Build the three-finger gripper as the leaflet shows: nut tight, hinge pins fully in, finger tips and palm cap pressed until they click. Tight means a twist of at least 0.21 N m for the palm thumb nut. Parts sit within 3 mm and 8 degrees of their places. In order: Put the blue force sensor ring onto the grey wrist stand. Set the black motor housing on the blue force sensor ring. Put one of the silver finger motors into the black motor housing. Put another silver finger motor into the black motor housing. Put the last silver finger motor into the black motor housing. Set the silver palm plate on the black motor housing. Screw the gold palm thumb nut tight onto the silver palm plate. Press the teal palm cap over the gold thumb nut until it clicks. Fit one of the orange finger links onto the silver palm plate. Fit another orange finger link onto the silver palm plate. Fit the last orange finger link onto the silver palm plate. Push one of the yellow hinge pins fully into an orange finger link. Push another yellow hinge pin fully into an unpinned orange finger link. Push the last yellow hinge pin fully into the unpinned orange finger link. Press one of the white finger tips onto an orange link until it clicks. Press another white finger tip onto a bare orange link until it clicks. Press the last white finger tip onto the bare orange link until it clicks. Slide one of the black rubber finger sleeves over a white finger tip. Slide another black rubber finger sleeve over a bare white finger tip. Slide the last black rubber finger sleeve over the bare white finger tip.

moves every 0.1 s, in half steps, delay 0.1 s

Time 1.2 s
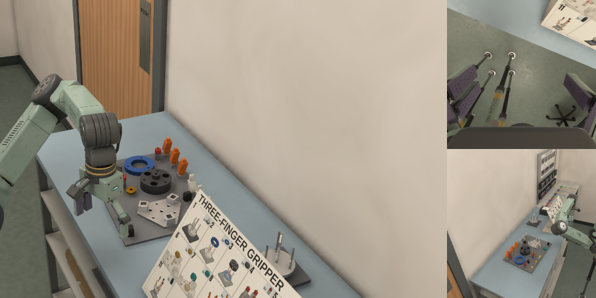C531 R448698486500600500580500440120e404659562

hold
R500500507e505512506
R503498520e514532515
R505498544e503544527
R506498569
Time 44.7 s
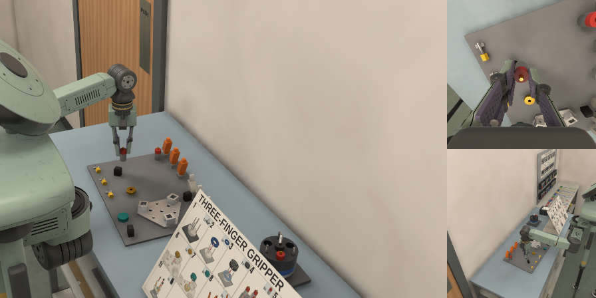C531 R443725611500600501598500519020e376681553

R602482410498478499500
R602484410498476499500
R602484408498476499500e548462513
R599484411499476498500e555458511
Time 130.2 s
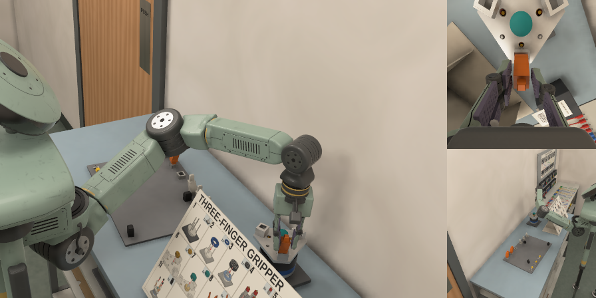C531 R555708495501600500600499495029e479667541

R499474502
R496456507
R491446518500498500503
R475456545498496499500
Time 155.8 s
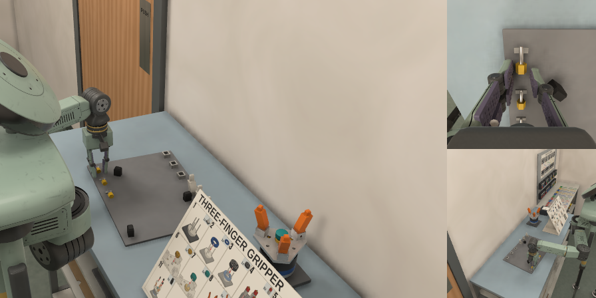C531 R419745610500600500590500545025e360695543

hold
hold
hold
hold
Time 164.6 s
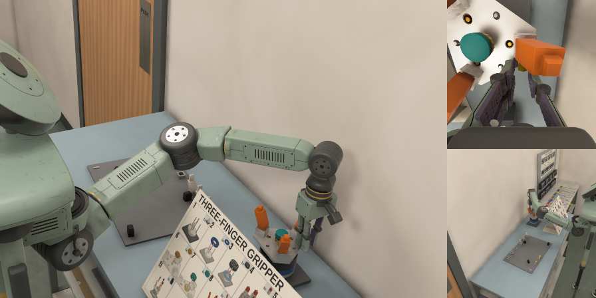C531 R572719508500600500588500548021e488674537

R485500494
R484500504
R489500511
R492498514
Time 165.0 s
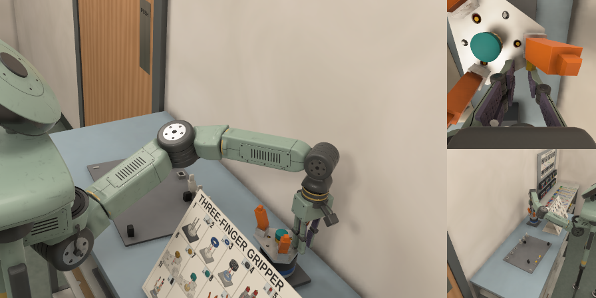C531 R569719508501600500588499548021e485673539

R494500513
R496500507
hold
hold
R502500499
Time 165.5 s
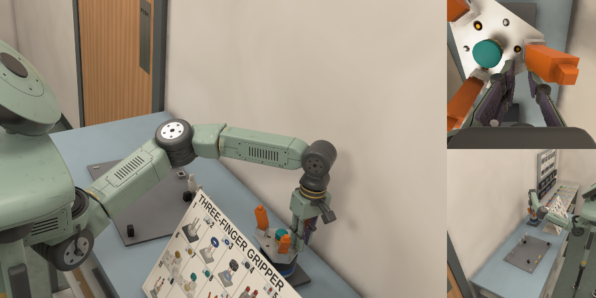C531 R569719509501600500588500547021e485673540

R504498493
R504488493
R501474496
R501446498
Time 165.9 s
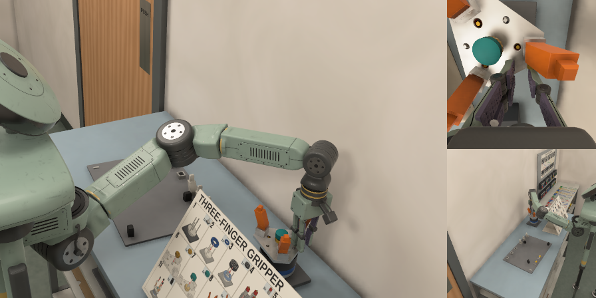C531 R569718508500600500588500548021e486672539

R496422501
R480408511
R460408526500500500504
R432430543
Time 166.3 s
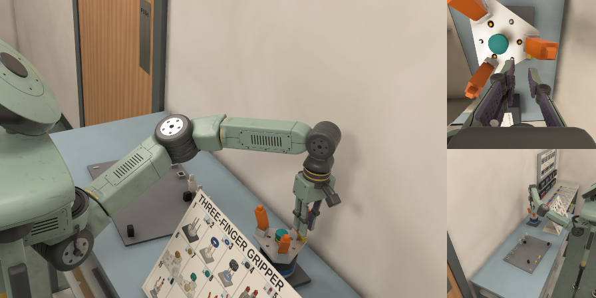C531 R567701510501600500588500548021e482664537

R407456557
R392484567e392480567
R385504570499502502500
R383518569
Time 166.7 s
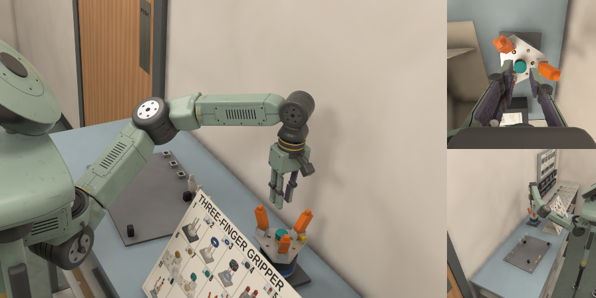C531 R547693522501600500588499548025e461660550

R385526570
R385530572
R385530570
R385528570
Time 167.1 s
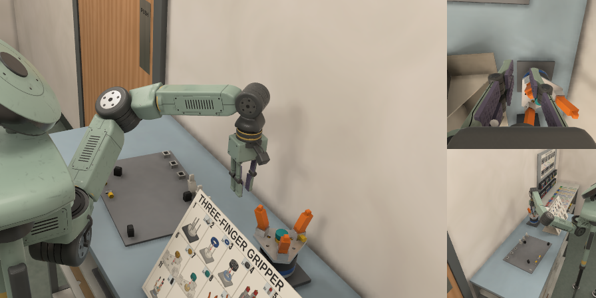C531 R523698536501600500588499547025e436664560

R388528568
R385530570499502502500
R388528568
R387530570e385538495
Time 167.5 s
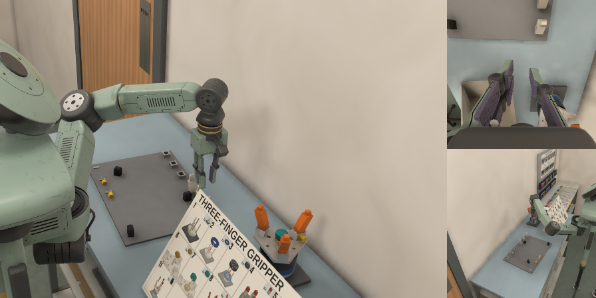C531 R499704551501600500589499546025e411673564

R388528568e383514474
R385530570e384510463
R385528570e389498450
R389528569e401508452
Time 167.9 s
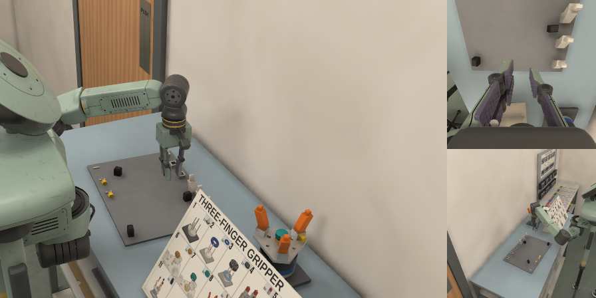C531 R476710565501600500589499546025e386676557

R385528570e409504446
R388528566499502502500e421506447
R388528568e430516452
R390536567e440522456
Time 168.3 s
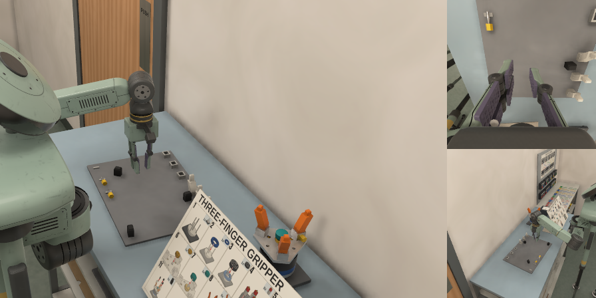C531 R452716579500600500589500545025e369678546

R397546563e448510454
R415556553e460516466
R435564540e469530479
R460566526
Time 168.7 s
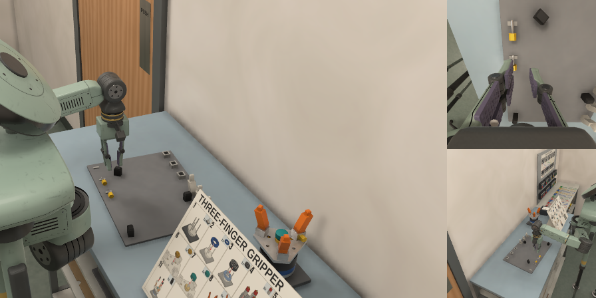C531 R432726591500600499589500545025e359683539

R479560515
R494544507
R498526501
R501512498
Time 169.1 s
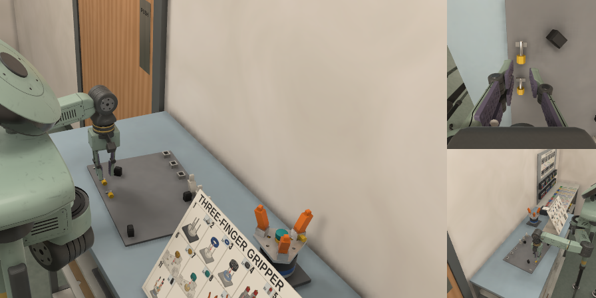C531 R427737594500600499589500545025e358688538

hold
hold
hold
R499508502
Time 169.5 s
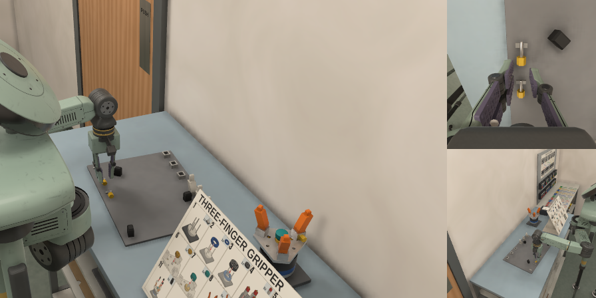C531 R428738594500600500589500546025e357688538

R499516502500502500500
R500526500
R501532498
R498528499
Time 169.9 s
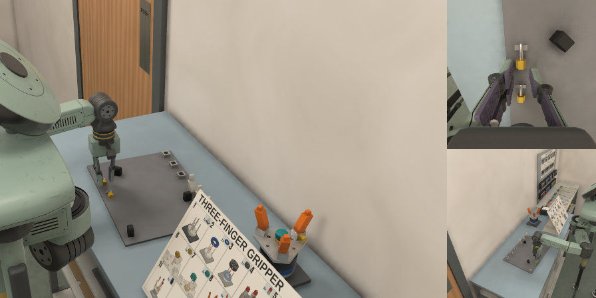C531 R428743594500600500589500545025e357691538

R498518499
R500508500
hold
hold
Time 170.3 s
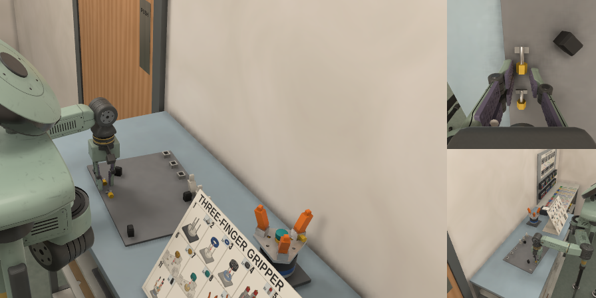C531 R427746594500600500589500545025e357692538

R500500500500500500482
hold
hold
hold
hold
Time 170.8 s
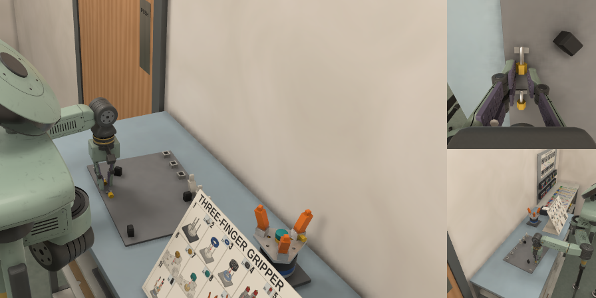C531 R427746594500600500589500545015e357692538

hold
hold
hold
R500488500
R504474499
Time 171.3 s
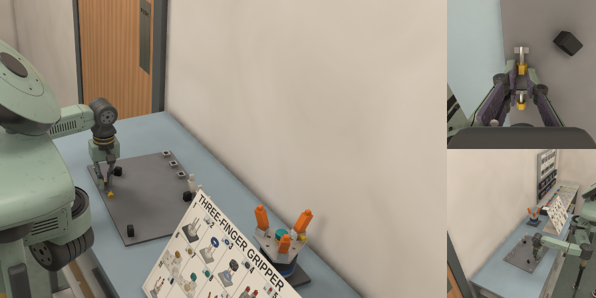C531 R427746594500600500589500545015e357691538

R521454491500494500500
R542442483500486500500
R575446469500472500500
R603458458500460500500
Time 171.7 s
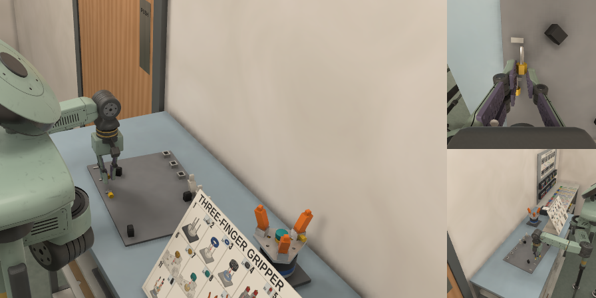C531 R433736592500600500586500551015e361685541

R617468452500450500500
R622472449500444500500
R620476448501442498500e577460542
R622478449499438498500e584478548
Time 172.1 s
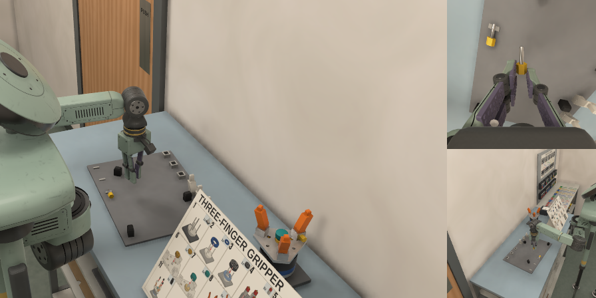C531 R458729581499600500561500579015e377674550

R618480450499436498500e587488547
R616478449501436498500e593492545
R614478449501436498500e598492538
R612478448501436498500e603494533
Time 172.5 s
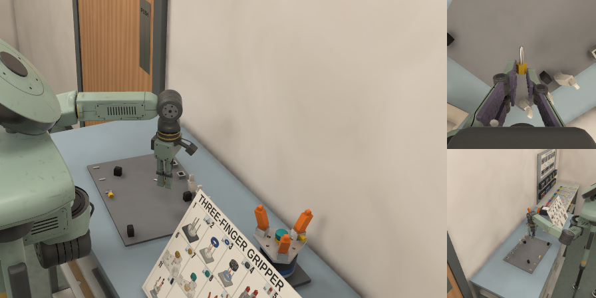C531 R483724571500600500521500598015e396672560

R614478449501434498500e609492526
R612478448501436498500e611494518
R611478446501436498500e613496511
R616478443501436498500e621500505
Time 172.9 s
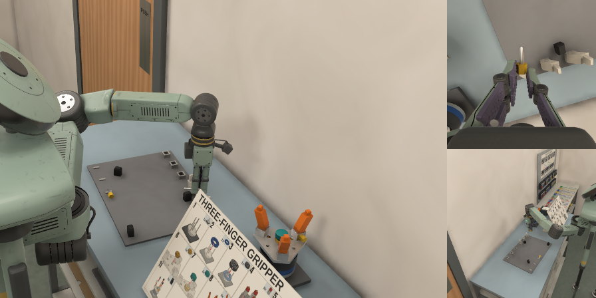C531 R506720560500600500474500597015e420670564

R618478442501436498500e621486490
R617478437500438500500e626490481
R614476434501442498500e621498476
R607480436501448498500e611496467
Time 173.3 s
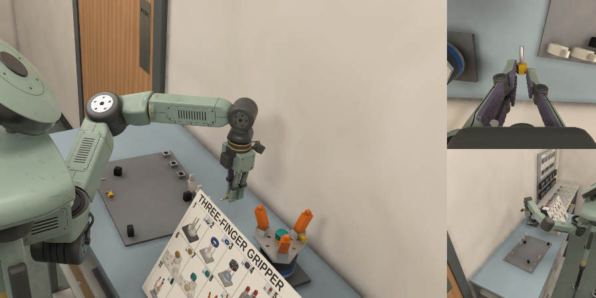C531 R531715547499600500435499576015e447669561

R594488439501456498500
R578496445501466498500
R553516459501480498500
R530534475
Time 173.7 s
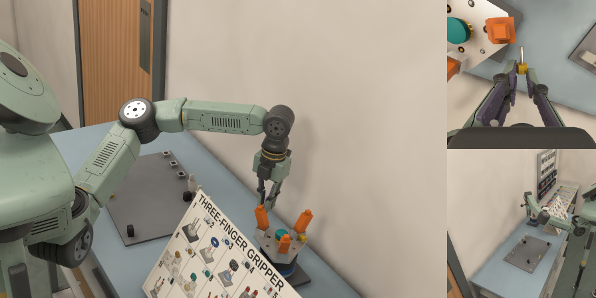C531 R549713534500600500416500554015e464668553

R511536491
R503526497
R500512500
hold
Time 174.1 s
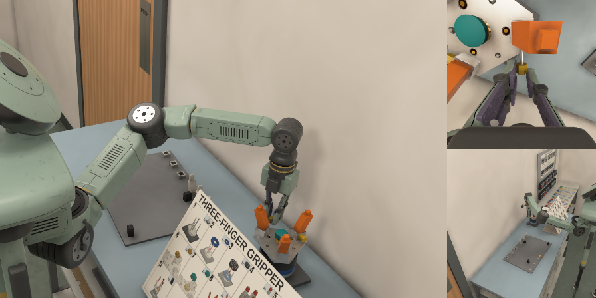C531 R552719532500600500415500553015e465670554

hold
hold
R497500497
R496500493
R495500488
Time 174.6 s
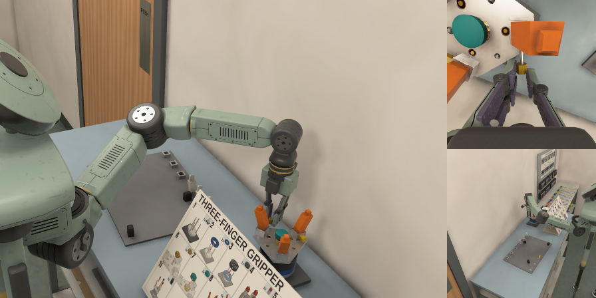C531 R552719532500600500415500553015e465670554

R493500488
R493498488
R491498487498500499500
R491500487
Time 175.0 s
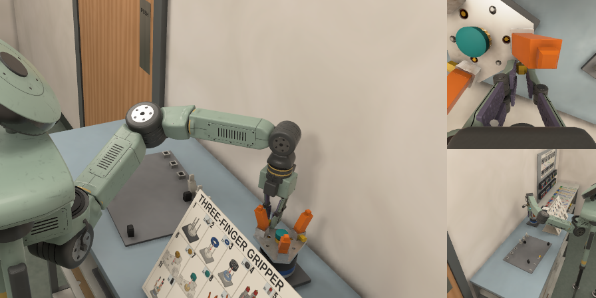C531 R550719529500600500415500553015e464669554

R493500490
R496500493
hold
hold
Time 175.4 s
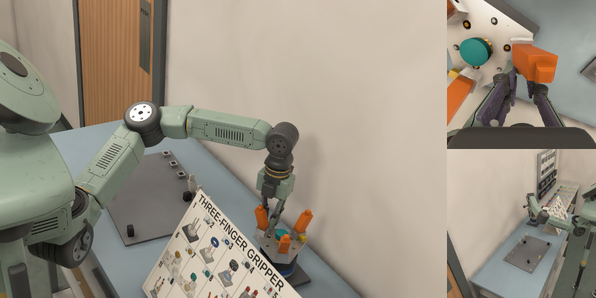C531 R549719527500600499415501553015e463669554

hold
R500500500500500500510
R500500500500500500506
hold
hold
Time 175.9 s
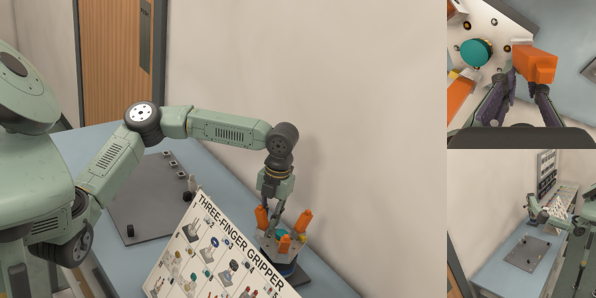C531 R549719527500600499415501553021e463669554

R503500505
R509500513
R516502511
R521502498
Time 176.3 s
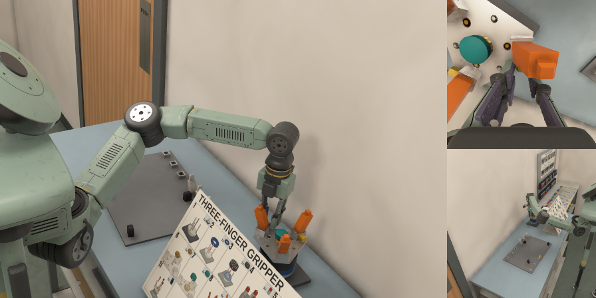C531 R550719529500600499415501553021e464670554

R518500488
R507500483
R496500486
R492500485
